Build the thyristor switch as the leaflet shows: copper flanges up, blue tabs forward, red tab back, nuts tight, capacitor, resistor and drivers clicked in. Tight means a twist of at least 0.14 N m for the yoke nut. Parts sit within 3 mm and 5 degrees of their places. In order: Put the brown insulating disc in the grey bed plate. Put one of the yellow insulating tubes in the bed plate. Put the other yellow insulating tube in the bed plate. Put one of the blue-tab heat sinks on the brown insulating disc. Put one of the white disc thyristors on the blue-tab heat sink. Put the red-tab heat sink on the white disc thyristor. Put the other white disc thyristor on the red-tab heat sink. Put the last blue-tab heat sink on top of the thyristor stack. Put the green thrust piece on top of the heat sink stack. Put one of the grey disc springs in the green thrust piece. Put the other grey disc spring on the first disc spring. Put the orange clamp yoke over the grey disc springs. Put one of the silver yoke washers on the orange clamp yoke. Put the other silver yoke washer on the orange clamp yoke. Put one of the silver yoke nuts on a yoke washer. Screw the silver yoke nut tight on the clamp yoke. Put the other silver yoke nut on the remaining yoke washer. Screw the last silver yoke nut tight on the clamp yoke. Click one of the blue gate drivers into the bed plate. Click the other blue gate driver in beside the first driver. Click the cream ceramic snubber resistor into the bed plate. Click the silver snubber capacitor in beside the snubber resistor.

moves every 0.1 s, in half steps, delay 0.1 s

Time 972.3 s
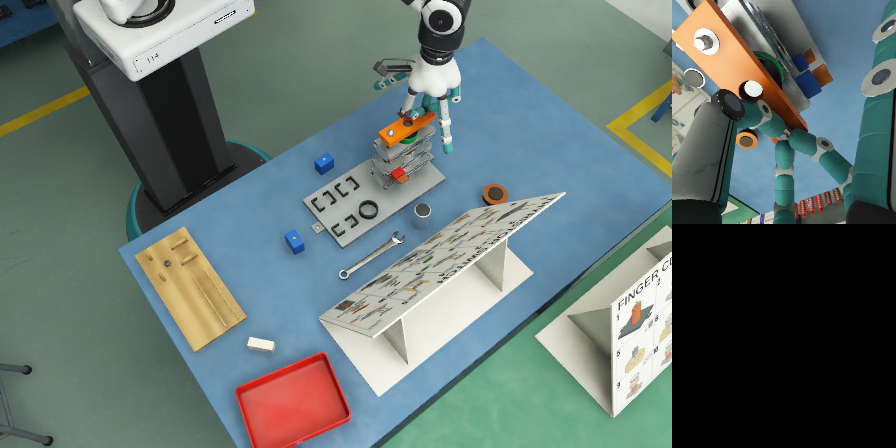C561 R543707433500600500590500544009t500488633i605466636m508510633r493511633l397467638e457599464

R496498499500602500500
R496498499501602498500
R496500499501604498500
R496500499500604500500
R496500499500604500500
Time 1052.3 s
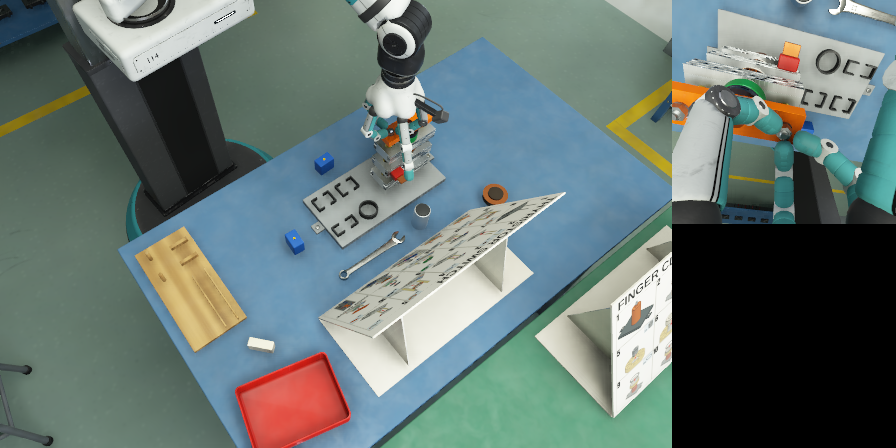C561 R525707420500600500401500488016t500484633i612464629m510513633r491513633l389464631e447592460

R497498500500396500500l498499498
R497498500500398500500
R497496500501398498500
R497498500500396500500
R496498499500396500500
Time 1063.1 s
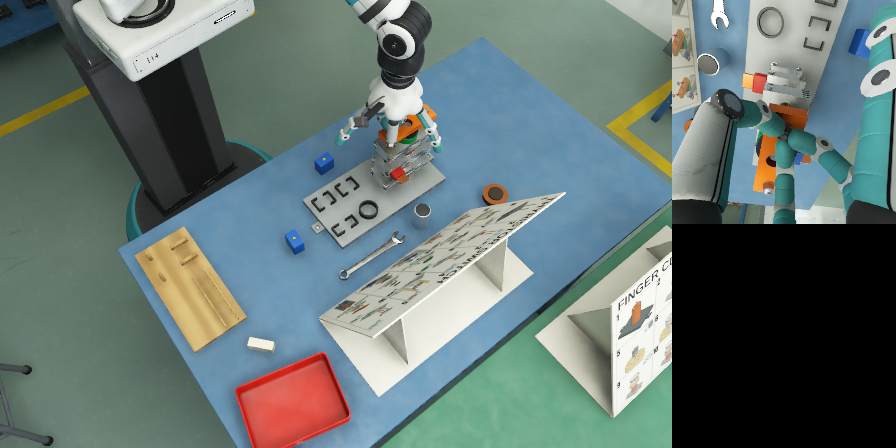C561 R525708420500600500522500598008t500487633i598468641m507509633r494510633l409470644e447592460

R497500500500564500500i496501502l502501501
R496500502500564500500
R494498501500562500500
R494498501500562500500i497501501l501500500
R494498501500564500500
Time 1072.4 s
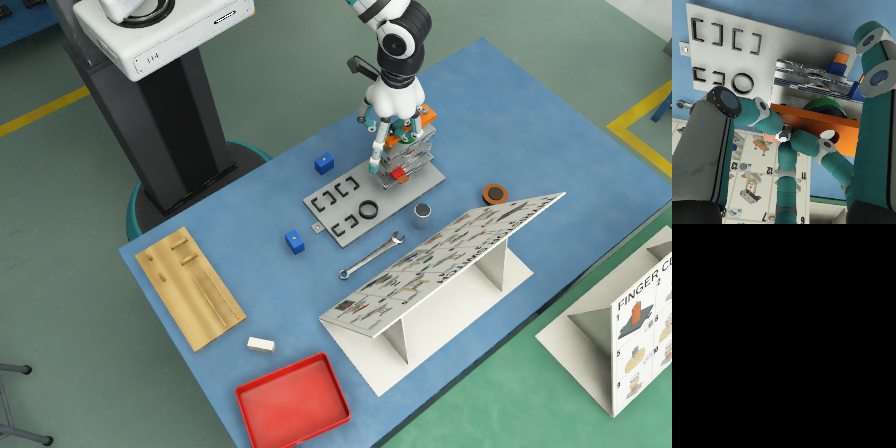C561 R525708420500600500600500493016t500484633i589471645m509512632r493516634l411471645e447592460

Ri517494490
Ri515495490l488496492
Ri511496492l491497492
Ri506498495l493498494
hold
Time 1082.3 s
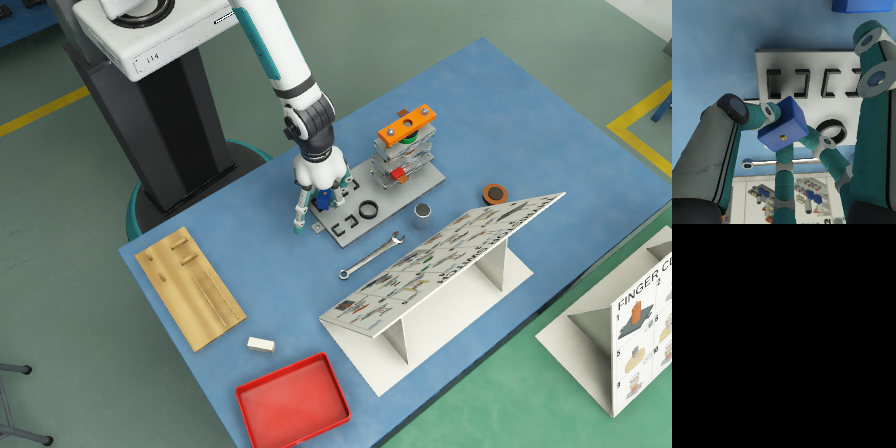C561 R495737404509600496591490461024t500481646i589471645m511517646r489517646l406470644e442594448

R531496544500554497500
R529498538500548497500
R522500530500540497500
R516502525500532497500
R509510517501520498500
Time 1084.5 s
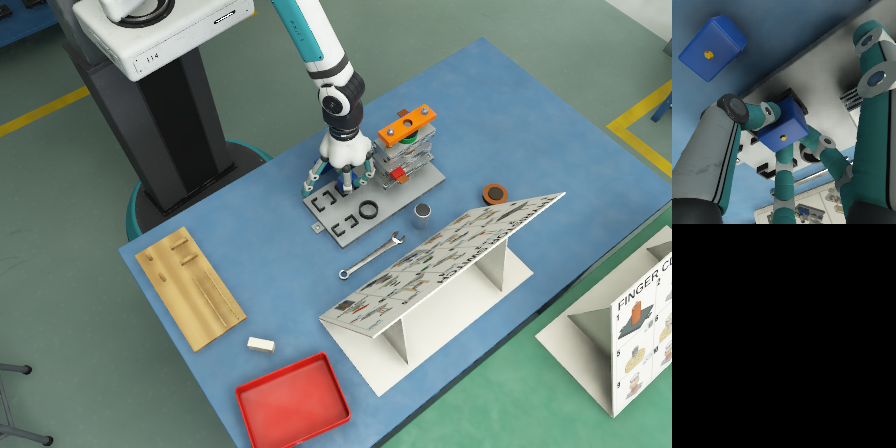C561 R504744416506599491560489421023t500481646i589471645m512516646r489517645l406470644e451599453

R497512500
R497514500502500501500
R497516500r507480489
R497516500
R496514502
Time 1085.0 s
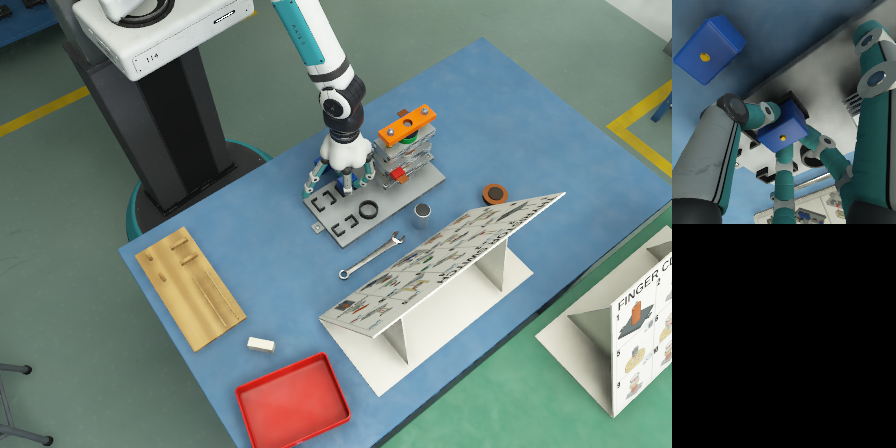C561 R505746416506599491560490421023t500481646i589471645m512516645r489516645l406470644e452600452

R496512502
R496508502m488483488r512483488
R496504502
R496498502
R496494502
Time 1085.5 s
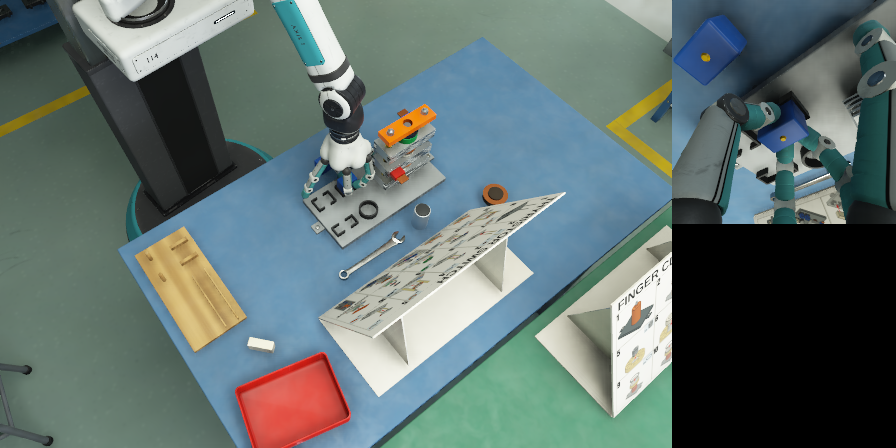C561 R504746416505599491560490421023t500481646i589471645m511517645r489517645l406470644e451600452

hold
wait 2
Rt500513493m494490495r506490495
Rt500499500m500499500r500499500
Rm500501500r500501500
Rr500500499
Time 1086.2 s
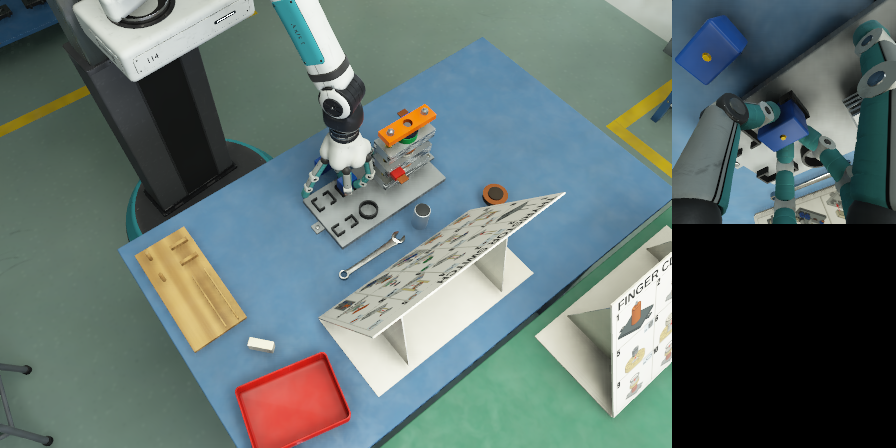C561 R504745416506599491560490421027t500479647i589471645m512518646r488518646l406470644e451599452

Rt500500499m500500499r500500499
Rt500499499m501500499
Rt500496499m503502499r498502499
Rt500496500m503502499r497503499
Rm503502499
Rm501501500r499501500
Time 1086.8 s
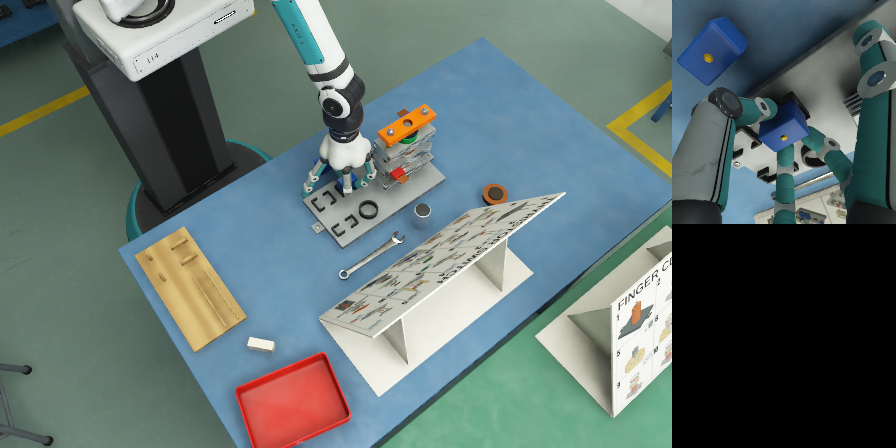C561 R504745417506599491560490421035t500475646i589471645m515521645r485522645l406470644e451599452

Rt500498501i510497495m500500501r499500501l492497495
Ri515495491m500500501l487496491
Ri515496491m501500501l487496490
Rt500499500i512497492r499500501l490497492
Ri510497492l492497493
R498488499t500498500i508497493m501501501r499501501l494498495
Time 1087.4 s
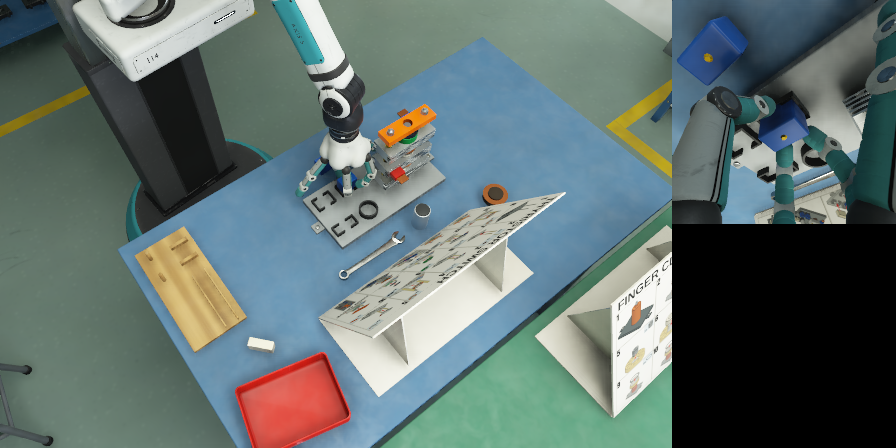C561 R504745417506599491560490421038t500473647i606466635m516522646r484522646l392465634e451599452

R498468499r499501500
R494458505l498499498
R486460515503500500500
R472466529510498497500
R455474549515496497500
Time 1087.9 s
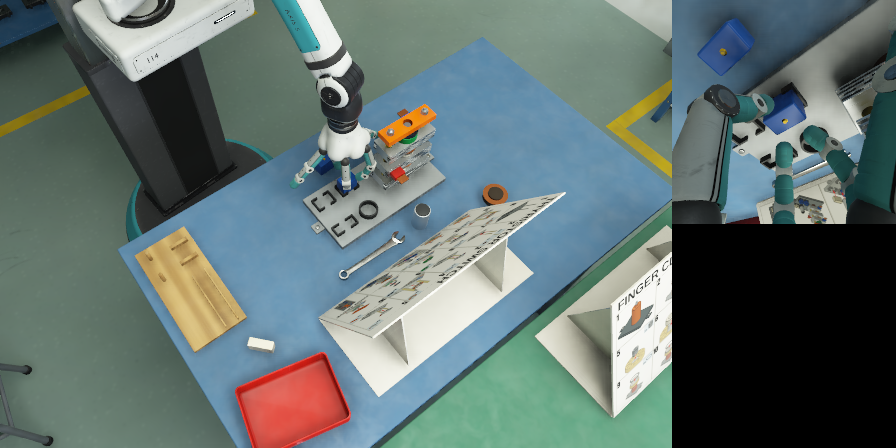C561 R503738418506600492560490421040t500471647i612463630m516523647r483523647l388463630e447594455

R446488557518496496500
R452504552518496496500
R465518536512498497500
R481528518507500498500
R491524508
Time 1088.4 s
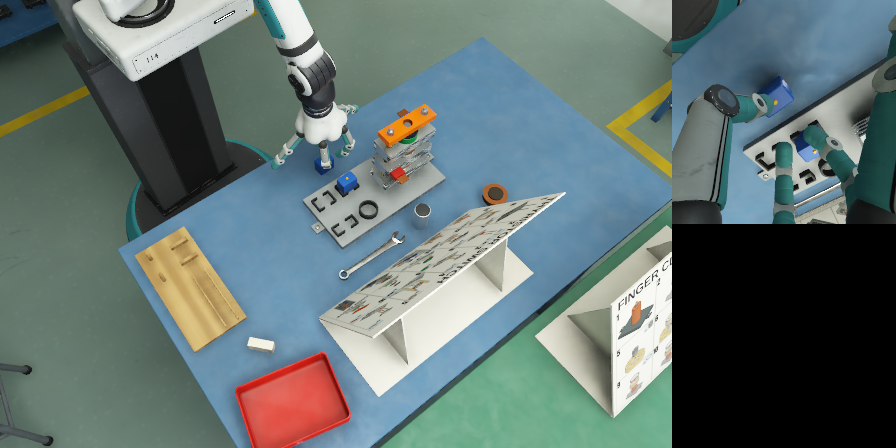C561 R492738431509599506562499422041t500471647i612463630m516523647r483523647l387463629e441589456

hold
hold
hold
hold
R497520498502498501500
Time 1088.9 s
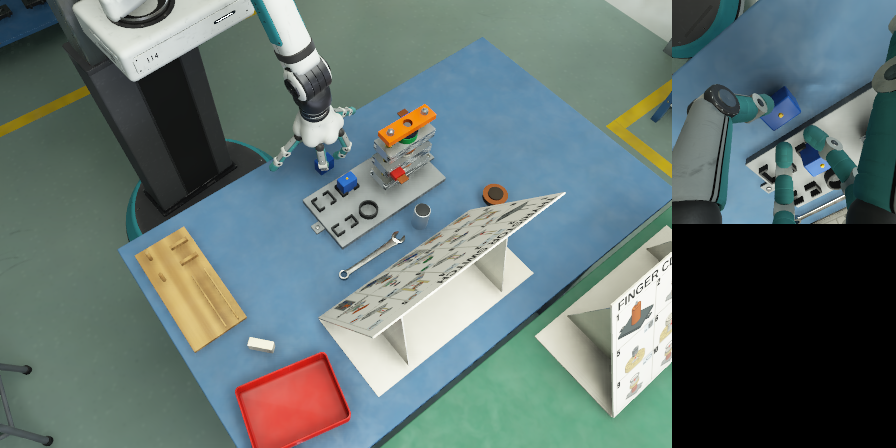C561 R491740432510599507562500422041t500471647i612463630m516523647r483523647l387463629e442590456

R497538498
R498540499
R497530500
R496516502
R497504500
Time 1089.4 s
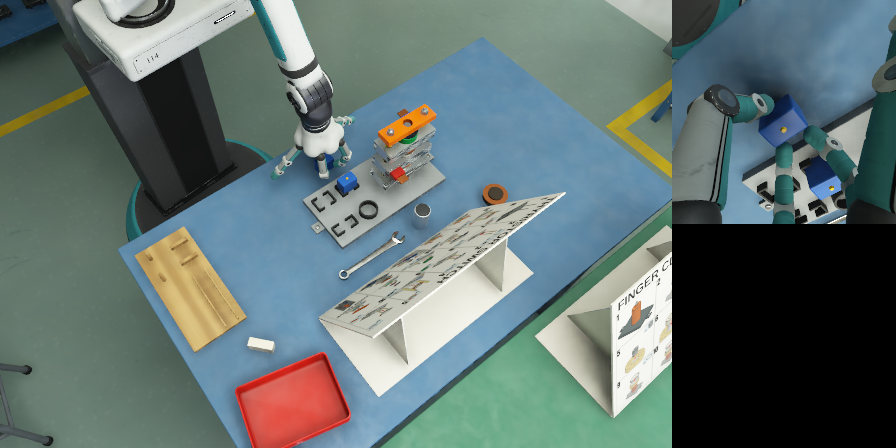C561 R491749432509599508563501422041t500471647i612463630m516523647r483523647l387463629e447596452

hold
Rt500502500m499498500r501499500
Rt500505500m497495500r503496500
Rt500505500
Rt500505500m496495500r503496500
Rt500505500m496495500r503496500
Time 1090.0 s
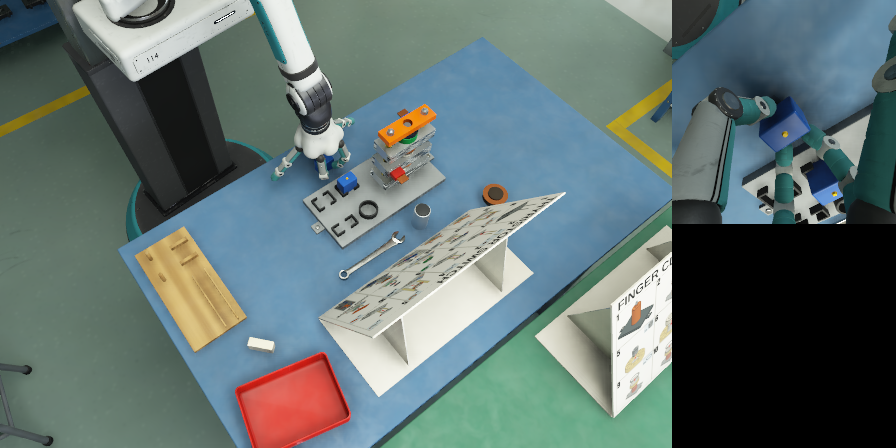C561 R491749432509599508563501422032t500476647i612463630m514519647r486520647l387463629e447596452

Rt500505500m496495499r503496500
Rt500501500m499499499r503496500
Rt500502499m498497498r501499499
Rt500512494i499501501m493490494r506492495l503501502
Rt500522487i496501504m488483489r510485490l505502505
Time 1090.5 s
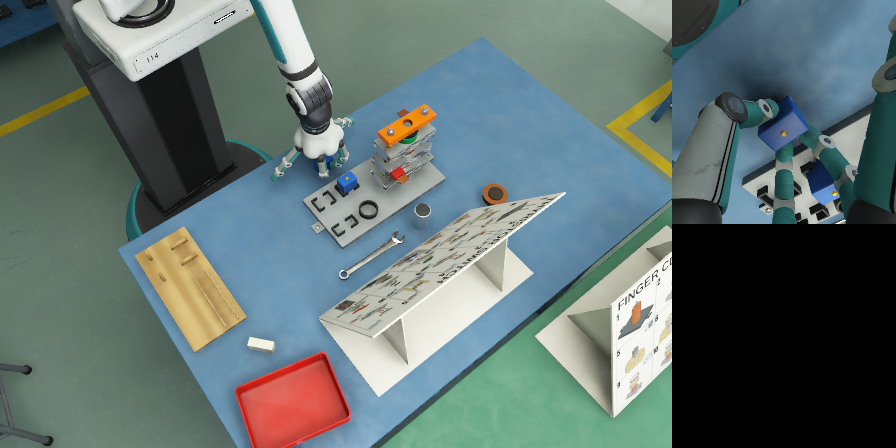C561 R491749432509599508563501422026t500478647i612463630m512516647r488517647l388463630e447596452

Rt500527482i493502506m485479485r513481486l506502505
Rl506502505
Ri494502505m488479486l506502505
Rt500525484i494502505l506502505
Ri494502505l506502504
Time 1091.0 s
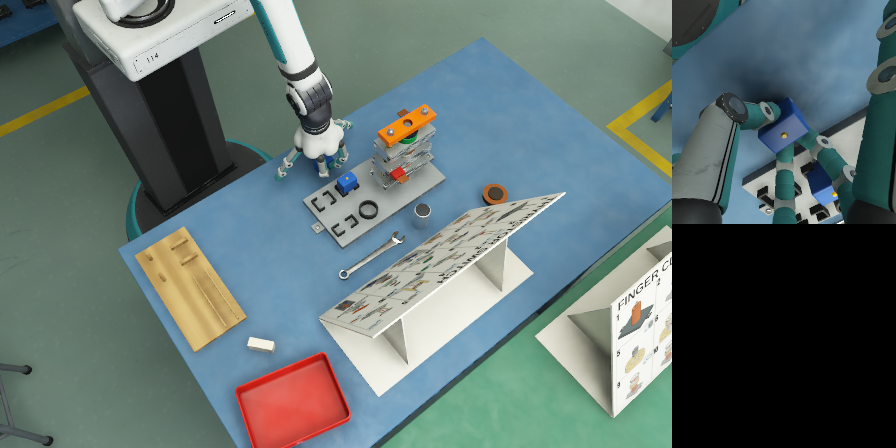C561 R491749432509599508563501422022t500481646i604466637m510516647r490516646l396466637e447596452

R498494499r511481487l506502504
R498478499
R496460495m489478485l506502504
R497442475498502499500
R498432453
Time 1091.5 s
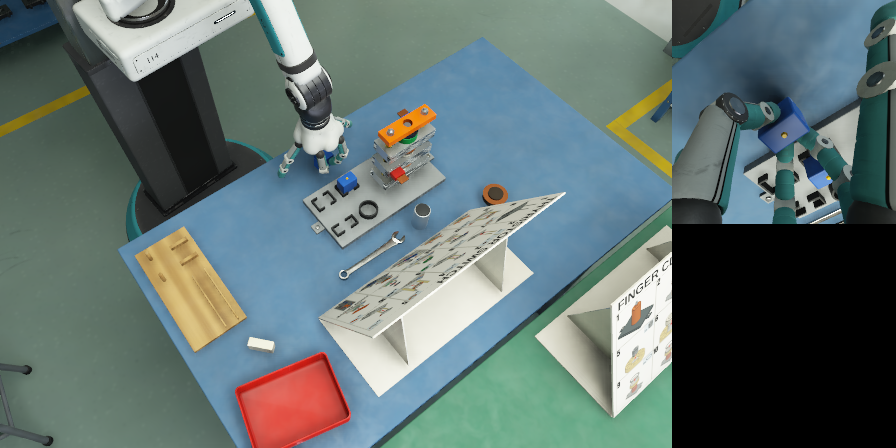C561 R491741429510599507562500422022t500480646i600467640m510516646r490516646l404469642e442591454

R497436432501504498500
R497452422501506498500
R498476425498504499500
R499500436498502499500m490478485r510481487l500500499
R499526456498502499500
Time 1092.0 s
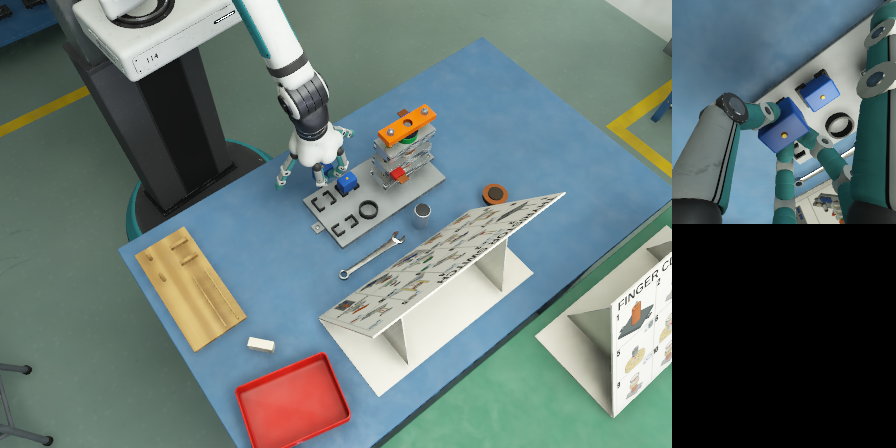C561 R491732410511599507560499420022t500480646i600467640m510516646r490516646l407470644e437590449

R496542472
R497540488500502500500m490478486l503501501
R498530496
R497514500
R497502500498500499500m491477486r509480488l502501501
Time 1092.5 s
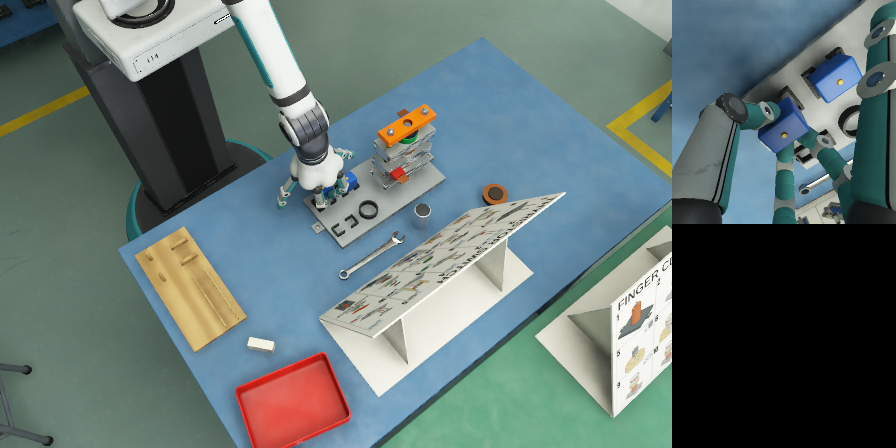C561 R491741406511599507559499419022t500480646i600467640m510516646r490516645l409471644e441596443

hold
hold
R498504499
R498512499
R498514499500502500500
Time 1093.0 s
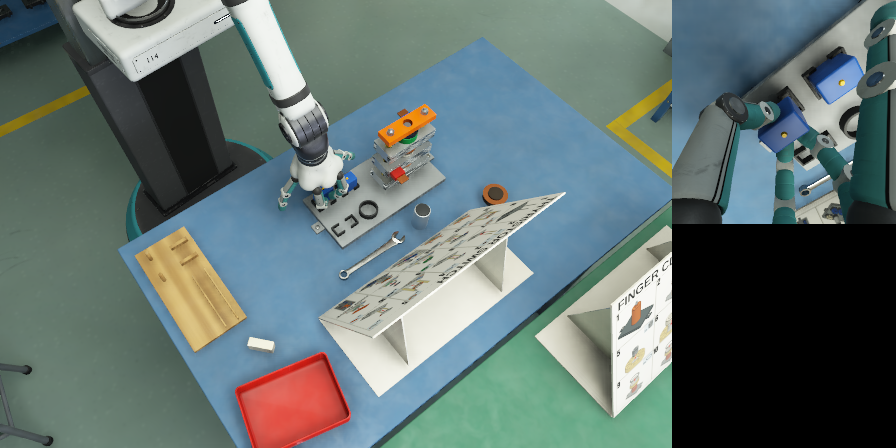C561 R491743406511599507559499419022t500480646i600467640m511515646r490516646l410471645e441597443

R498510499
R497504500
hold
hold
R497504500m491477486r508480488
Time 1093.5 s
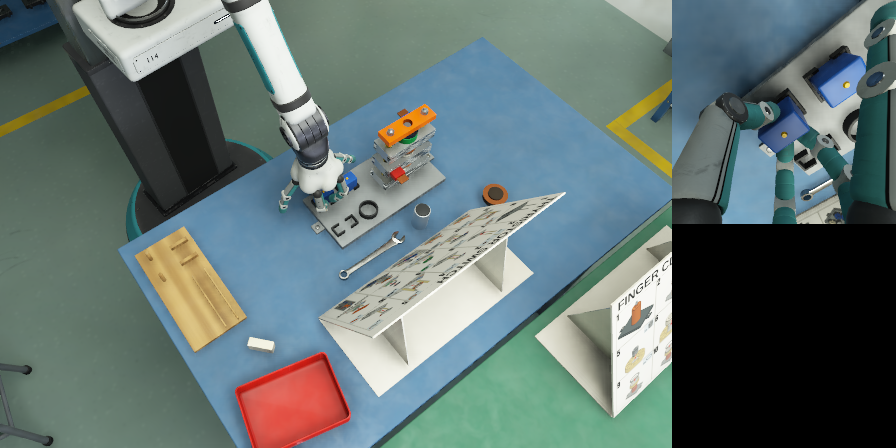C561 R491744406511599506558499419022t500480646i600467640m511515646r490516646l410471645e442598442

R497508500
R497510500
R497512500
R497514500
R497516500
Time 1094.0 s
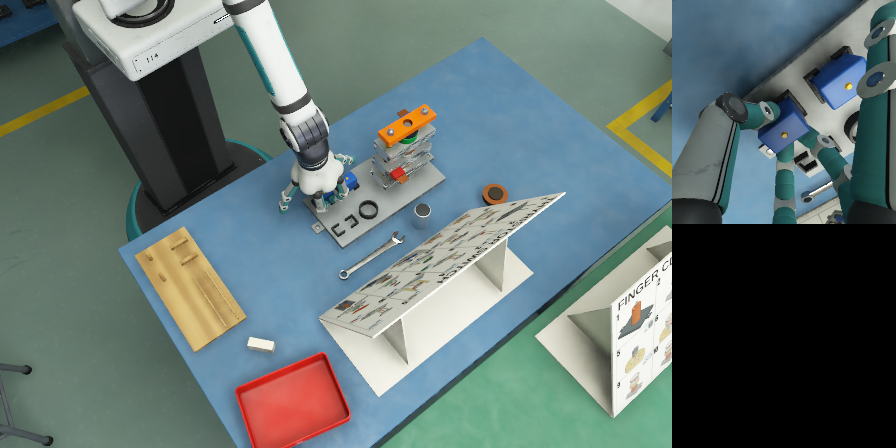C561 R491745406512599506558498419022t500480646i600467640m511515646r490516645l410471645e442599442

R497518500m492477486r507480488
R497514500
Rm486480486r512482488
hold
R496508502
R497504500
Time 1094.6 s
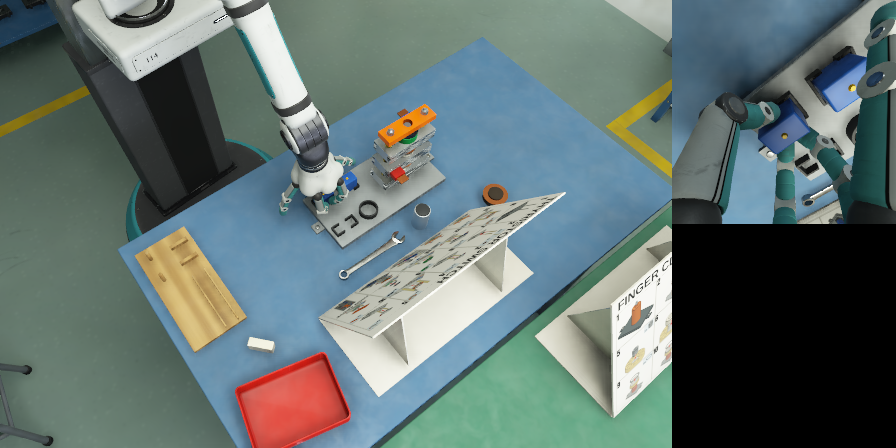C561 R491746406511599507558499419022t500481646i600467640m510516646r490516645l410471645e443600441

R497500500
R497496500
hold
R497496500
hold
hold
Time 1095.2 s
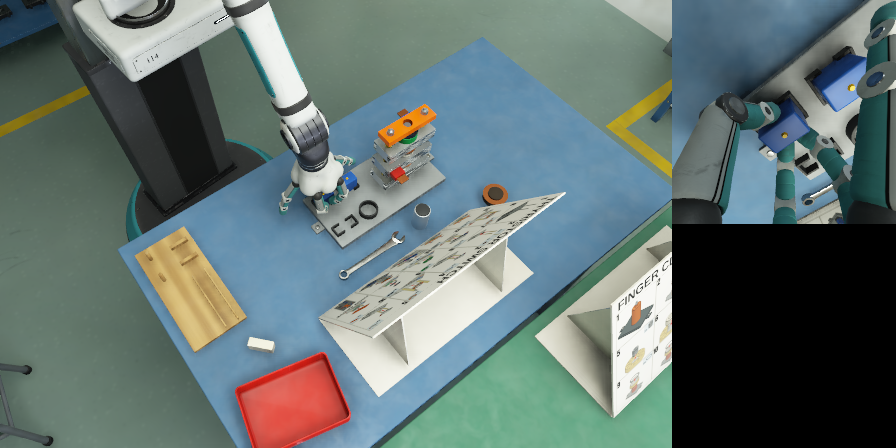C561 R491746406511599506558499419024t500480646i600467640m510517647r490517646l410471645e443599441

Rt500513493m493489493r506490494
Rt500499500m500499500r500499500
Rm500501500r500501500
Rm500501500r500501500
Rt500500499m500500499r500500499
Rm501500499r499500499
Rt500496499i501500499m503503499r497503499l498499499
Rt500494500i507498495m506505499r495504500l489496494
Ri510497492l484495491
Rt500498501m503502500r497502501l485495490
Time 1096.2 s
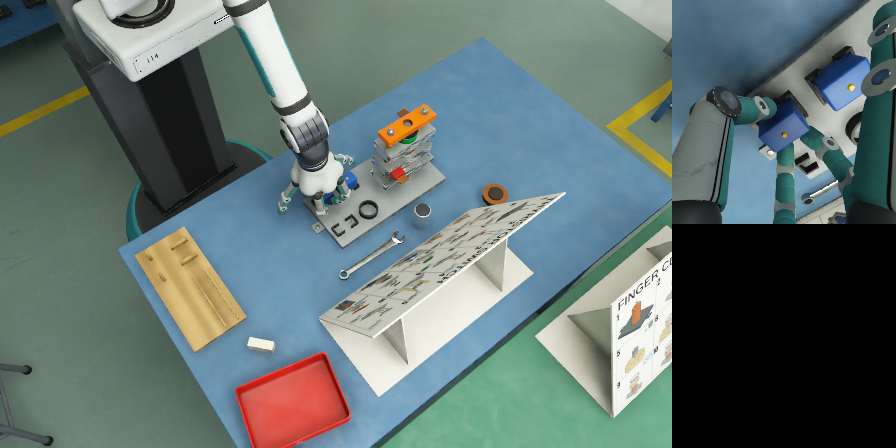C561 R491746406511599506558499419037t500473646i605466636m515522646r485522646l402468640e443599441

Ri507498494l488496491
Ri505499496m500500501l491497493
Ri503499497
Ri502499498l497499497
hold
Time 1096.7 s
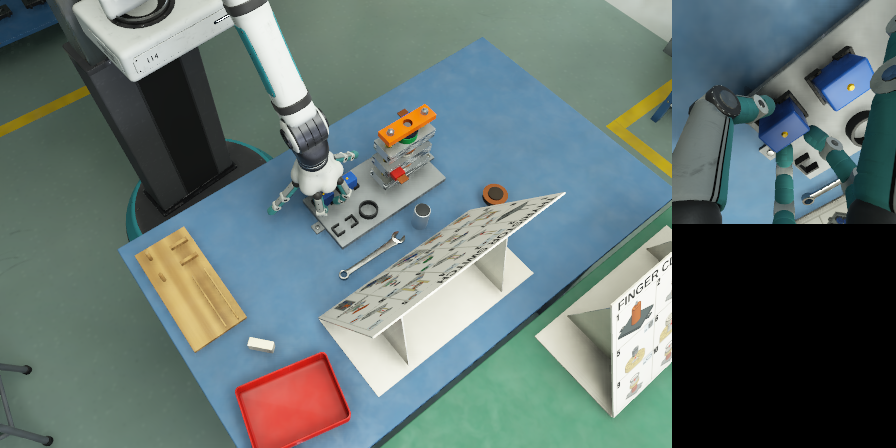C561 R491746406511599506558499419039t500473646i611464631m516523647r484523647l389464631e443599441

R499488502i503499497l498499498
R499466502i502499498l496499496
R491450495500502500500t500503500i501500499m498497500r502497500l497499497
R478446483502508501500t500505498m497495498r503496498l499500499
R459456465502516504500t500501500m499499500r500499500l498499498
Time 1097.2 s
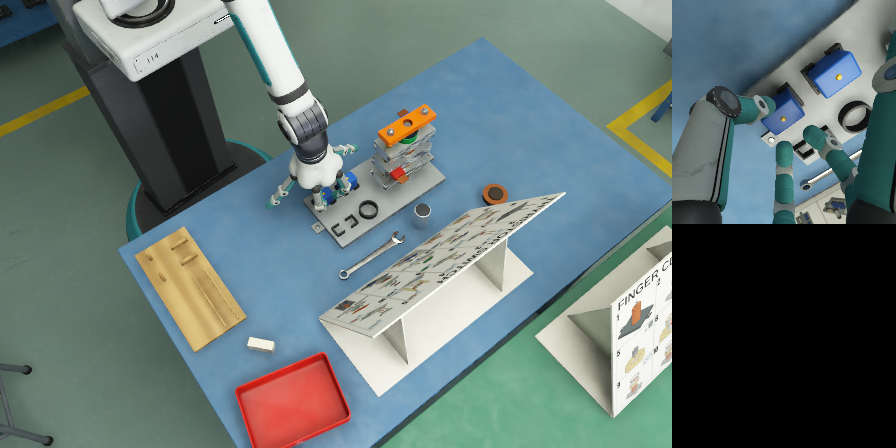C561 R489736404511599506556499417034t500475646i612464630m515520647r485521646l390464631e438594444

R434474444501526506500t500502499m498498499r501498499l498499498
R421490426499534507500t500508497i497501503m495494497r504494497l500500499
R419500415499538507500t500499500i500500499m499500500r499500500l498500498
R427504405499536507500t500504498i498501502m497496498r502497498l500500499
R440504395499534507500t500495502i501500499m503503502r498503502
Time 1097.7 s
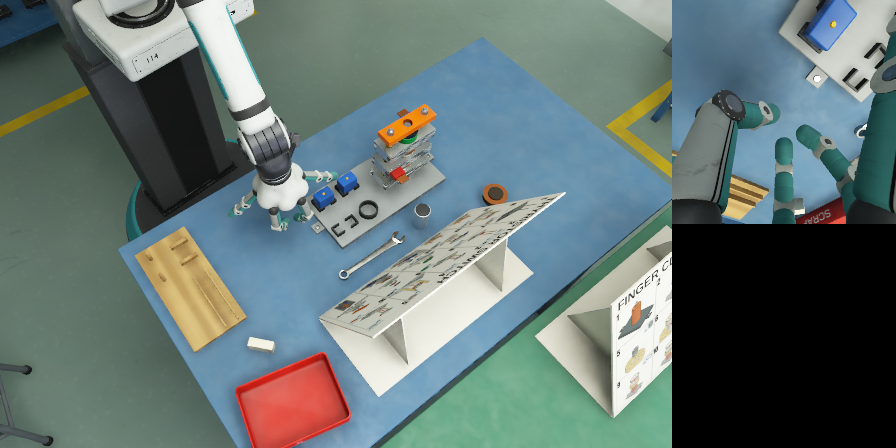C561 R470734384507600504528502404027t500478645i610464632m512517645r487518645l391465633e429594436

R456504387498532506500t500497502i504499496
R468504384498530506500i504499496l495498495
R477502383498528506500i504498496
R483502381496526505500
R488502382496524505500
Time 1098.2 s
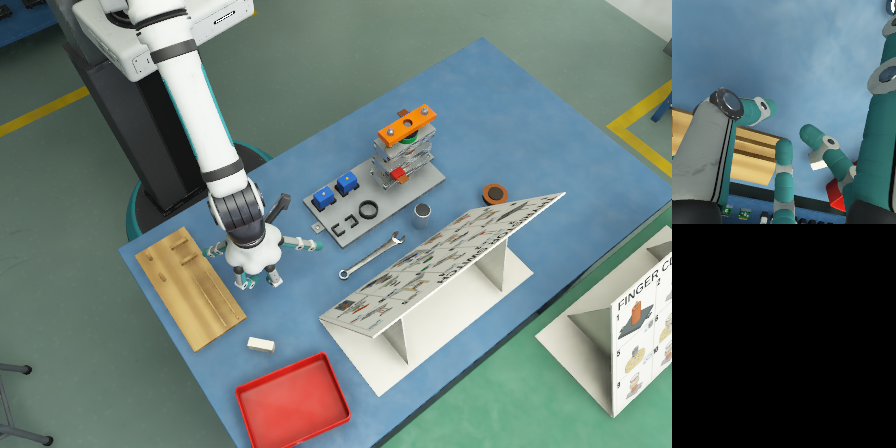C561 R461735351503600502500502400032t500475647i612464630m514519647r486520646l391464633e426607421

R490504386498524503500i501500499l498499498
R491512400496522502500
R493522421496516502500
R495528448496510502500l496499496
R498530473497506500500
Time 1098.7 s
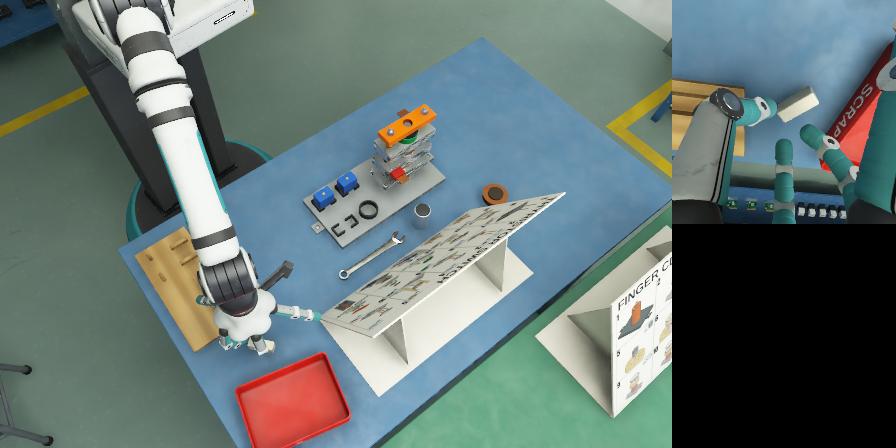C561 R459739327500600501483501402032t500475647i613464629m514519647r486520646l391464633e426625411

R499524492
Rl497499498
hold
Rl496499496
Rl498499498
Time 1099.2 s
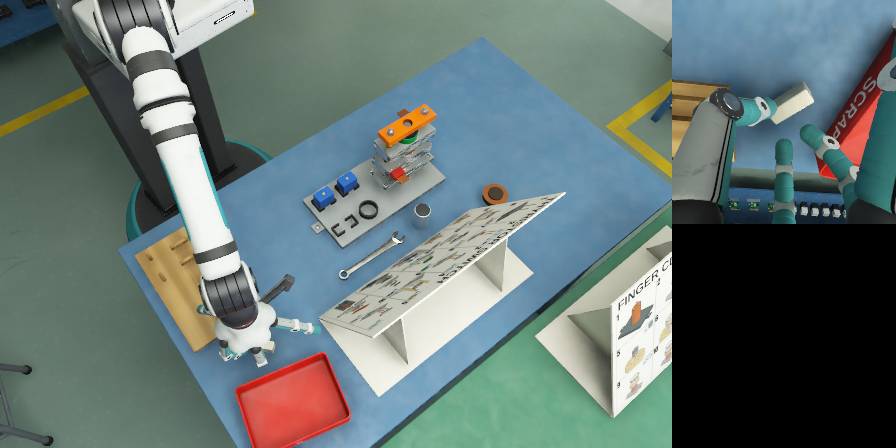C561 R459743325500600500481500402032t500475647i613464629m514519647r486520646l389464631e426631408

hold
hold
R500498503
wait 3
R500512503
R500526503
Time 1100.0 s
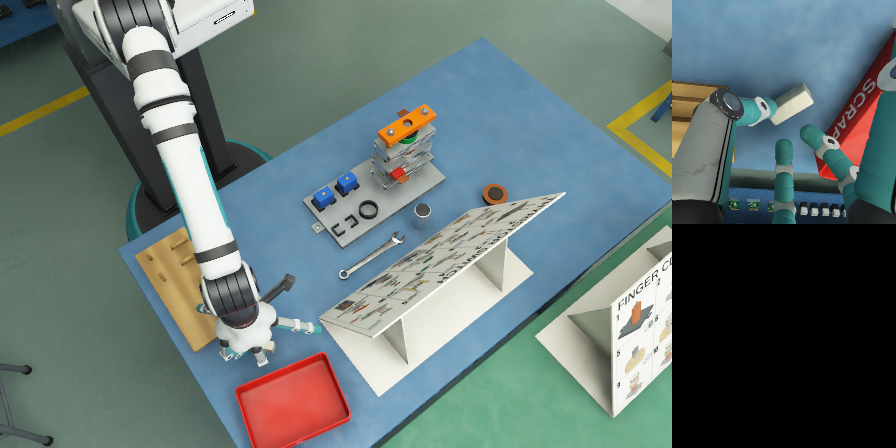C561 R459744325500600500481500402032t500475647i613464629m514519647r486520646l388463629e426631408

R500530503502500501500
R500522500
R499512502
hold
hold
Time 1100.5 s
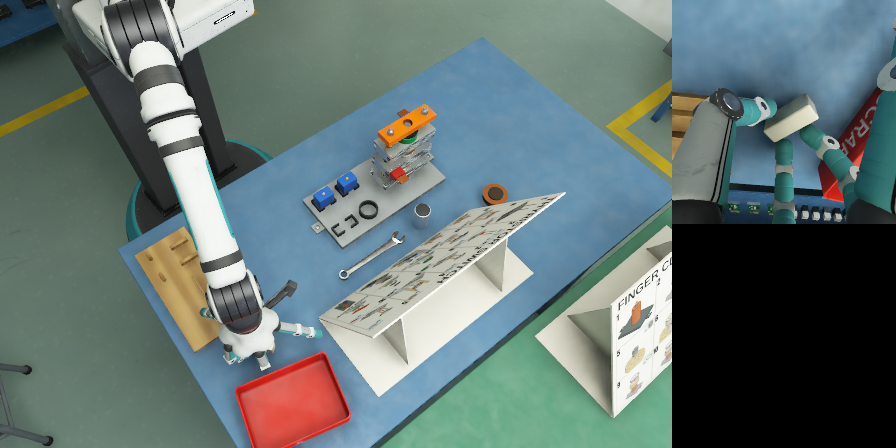C561 R460750325500600501481501402032t500475647i613464629m514519647r486520646l388463629e427636407

R499498502t500502500m499499500r500499500
Rt500505500m497496500r502497500
Rt500505500
Rt500505500m497496500r503497500
Rt500505500m497496500r503497500
Rt500505500m497496500r503497500
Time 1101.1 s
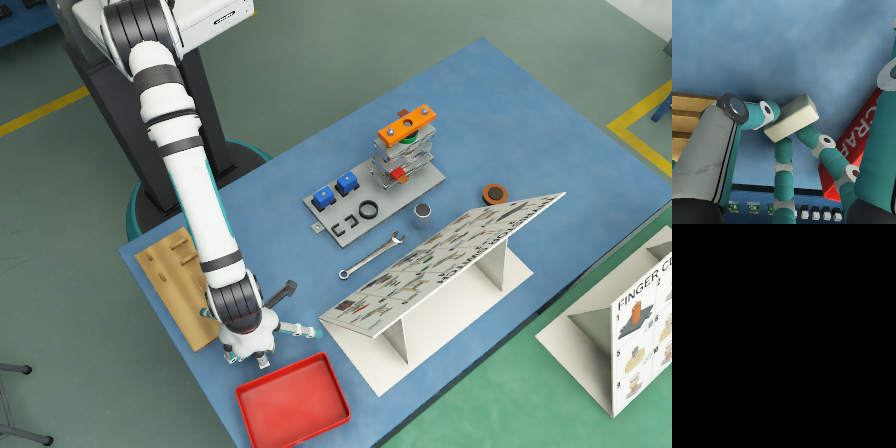C561 R459750325500600501481500402024t500480647i613464629m512516647r488517646l388463629e427636407

Rt500505500m496496500r502496500
Rt500500499m500500499r502496500
Rt500502499m498498499r500499500
Rt500512493i497501502m494491494r505493495l502501502
Rt500522487i494502505m489484489r510487490l505502504
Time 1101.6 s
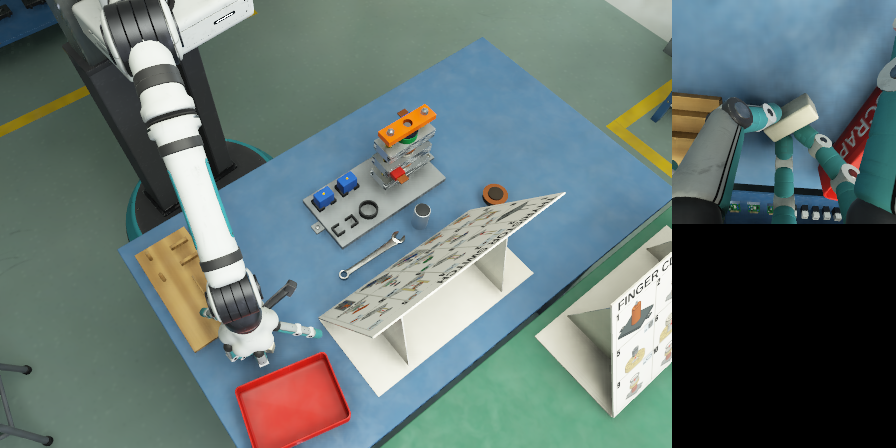C561 R459750325500600501481500402019t500482647i613464629m510514647r490514647l388463629e427636407

Rt500528481i494502505m486479484r513481485l506502505
Rt500526482i494502505r512482486l506502505
Rt500525483i494502505l506502505
Ri494502505m488479485l506502505
Ri494502504l506502504
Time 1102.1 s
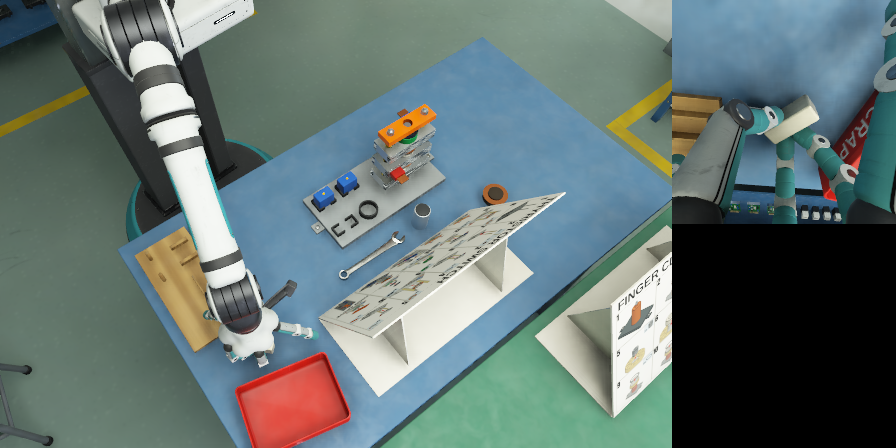C561 R459750325500600501481500402014t500486646i605466635m508513646r492513645l395465635e427636407

Ri494502504r510482487l506502504
R499494502i493502504l506502504
R499476502i493502504m489479485r510481487l507502504
R501454506i493502504l506502503
R508432516500496500500i494502503
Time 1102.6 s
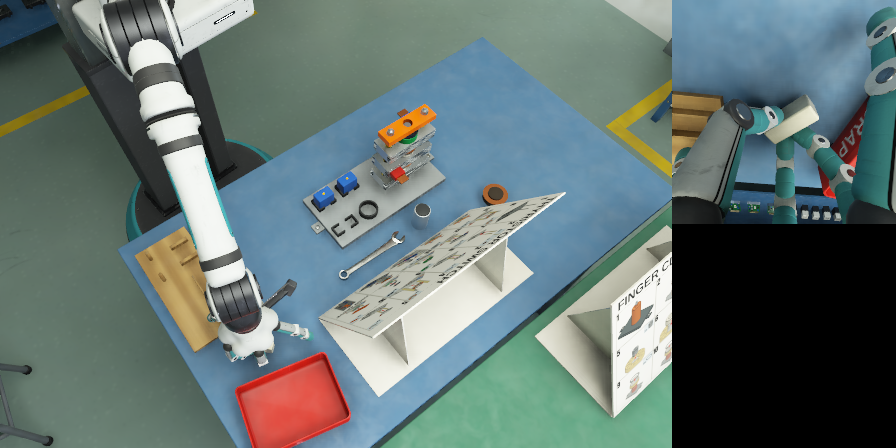C561 R460747325500600500481500402014t500486646i595469642m508513646r492513645l405469642e427632408

R518422532500488500500i495501502m489478485l504502502
R534432557500480500500
R550452579500472500500
R560474592502466501500
R563492599503464500500
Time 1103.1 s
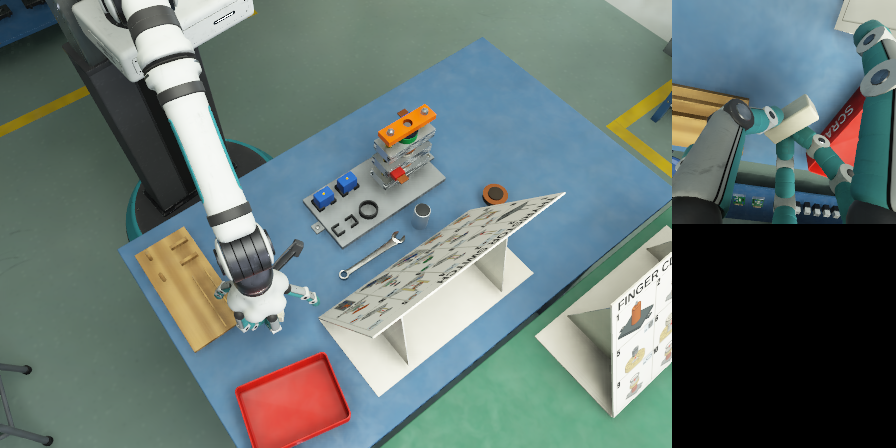C561 R469731339500600500499500400014t500485646i589471645m508513646r492513645l410471645e431614419

R561506601503464500500
R561514601503464500500
R563520599501464498500
R561520598501464498500
R558518595501466498500m490478485r509481487l501500500
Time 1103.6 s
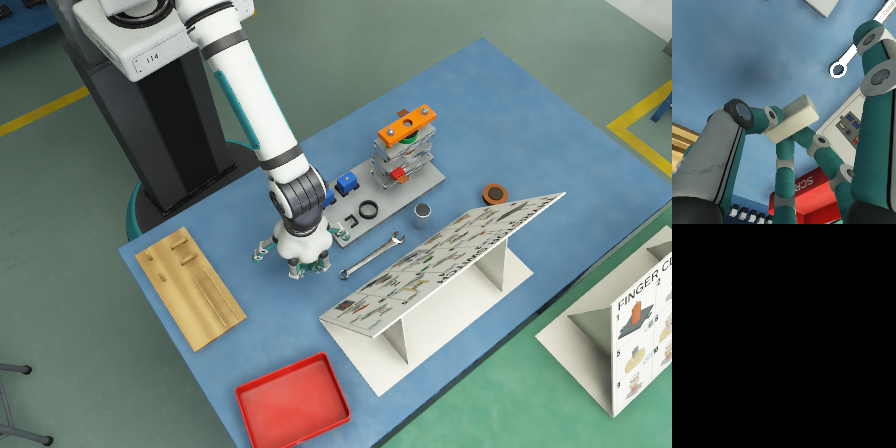C561 R487734367500600501533501406014t500485646i589471645m508513646r492513645l410471645e440606430

R554520590503468500500
R547518577503472500500
R538516562501478498500
R525518540501484498500
R513518523501492498500
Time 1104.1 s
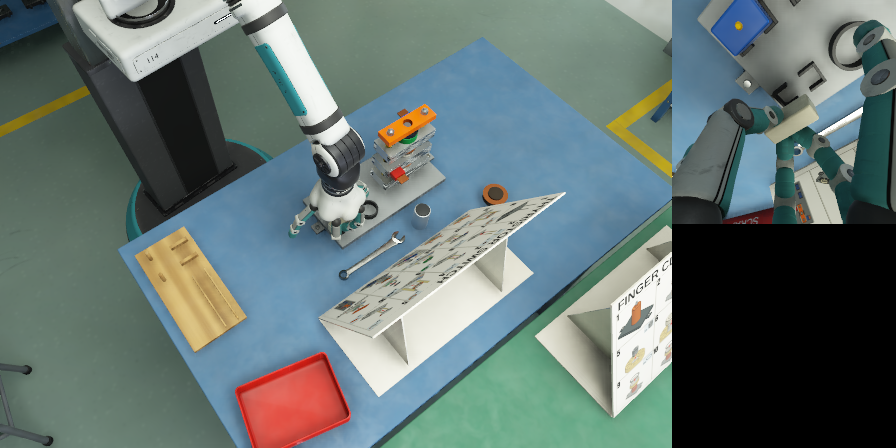C561 R500740388500600502557502418014t500485646i589471645m508513646r492513645l411471645e447607438

R503510510500496500500
R498502503m491477485r508480487
R497498500501500498500
hold
hold
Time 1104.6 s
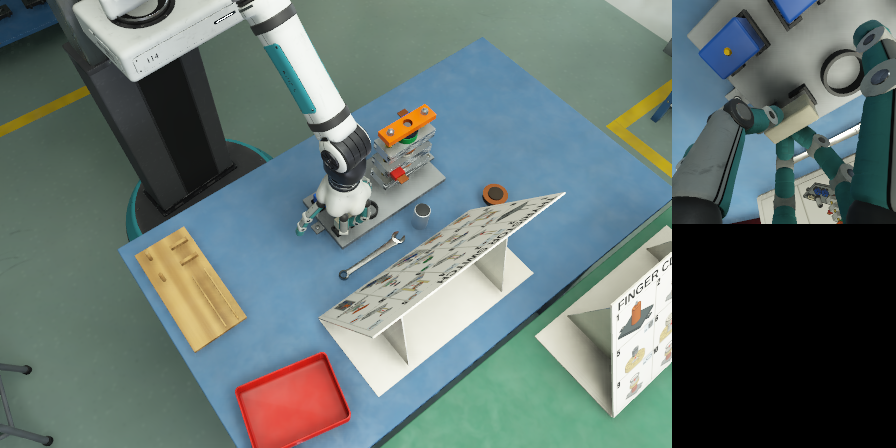C561 R501742390500600502559502420014t500485646i589471645m509513646r492513645l411471645e448607438

hold
hold
hold
R496498499
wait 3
R498504499500502500500
R497510498
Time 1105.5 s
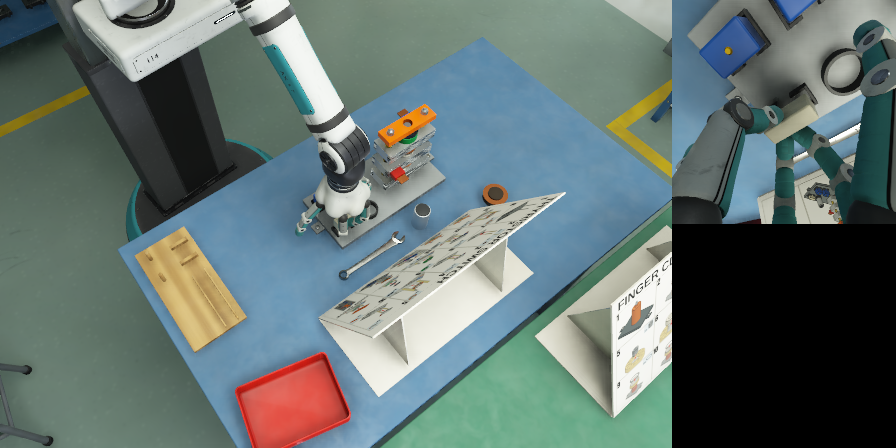C561 R501742390500600502559502419014t500485646i589471645m509513646r492513645l411471645e448608437

R497512498502502501500
R498510499
Rm492477485r507480487
hold
hold
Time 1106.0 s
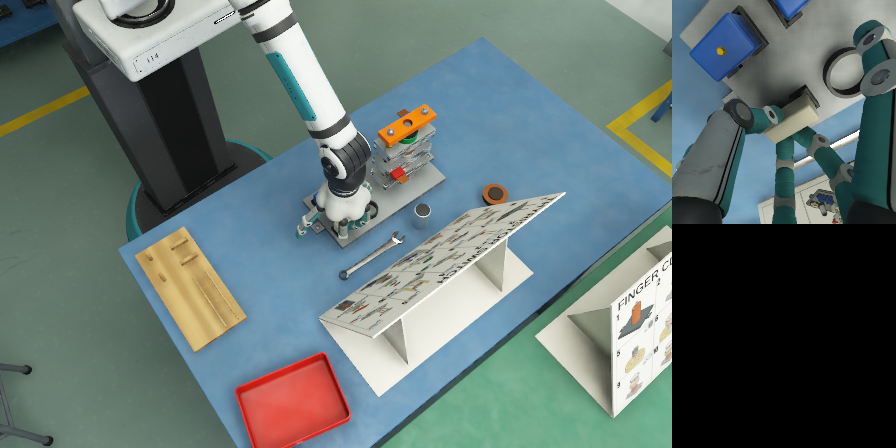C561 R501745389499600503558503419014t500485646i589471645m509512646r492513645l411471645e449610436

R497504500
R497508500
R497510500
R499512502
R499514502
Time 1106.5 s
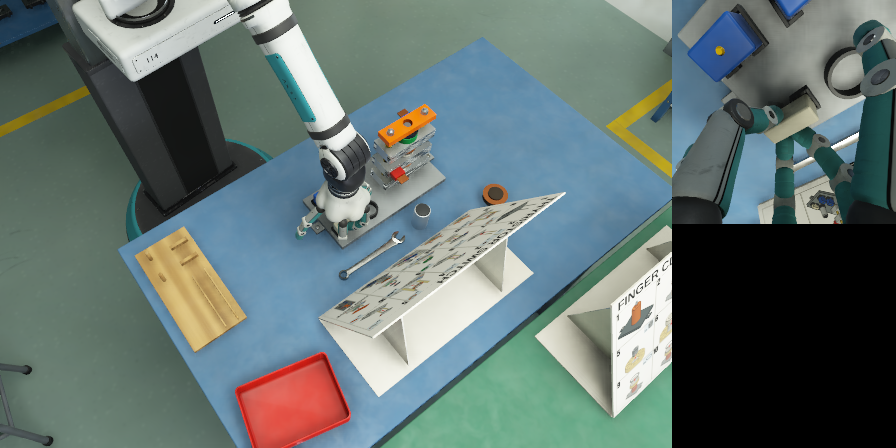C561 R501746389499600503558503419014t500485646i589471645m508512646r492513645l411471645e449610436

R499516502t500526482m493478486
R498518503
R498520503m487481486r512483487
hold
hold
R499514502
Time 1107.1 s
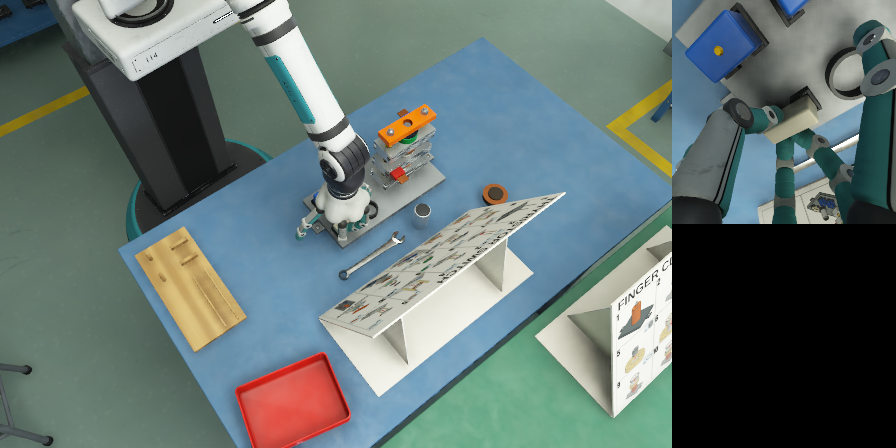C561 R501746389500600503558503419013t500485646i589471645m507512645r492513645l411471645e450611435

R499510502
R499504502
R499500502
hold
hold
hold
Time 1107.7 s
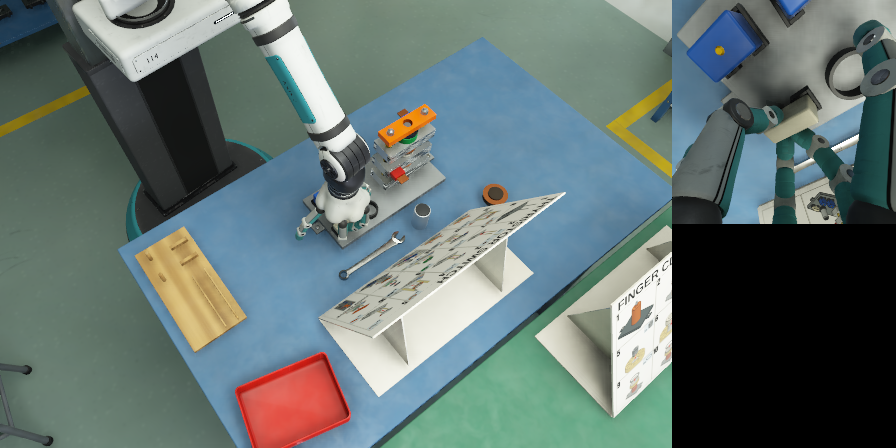C561 R501746389499600503558503419014t500485646i589471645m507513646r492513645l411471645e449610436

R499492502
R499484502
R499478502
R497476500
R497486500
hold
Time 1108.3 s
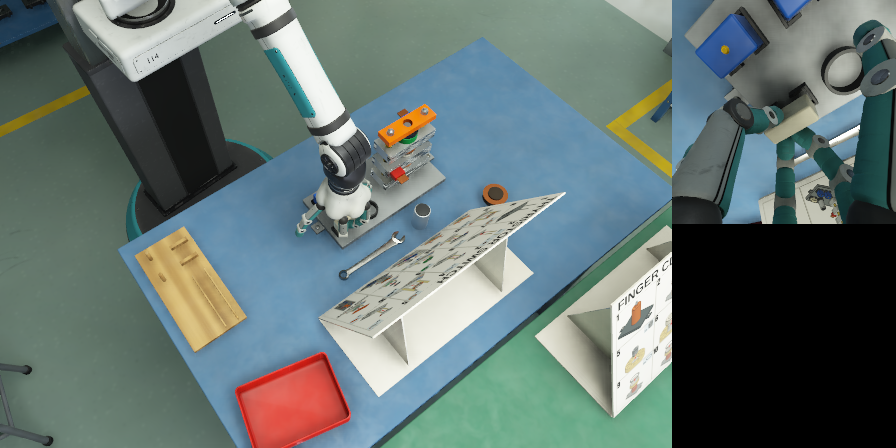C561 R501742389499600503558503419014t500485646i589471645m508513646r492513645l411471645e448608437

hold
R499504502499500502500t500525483m487479484
R498510503498500503500
R499512502
R499512502
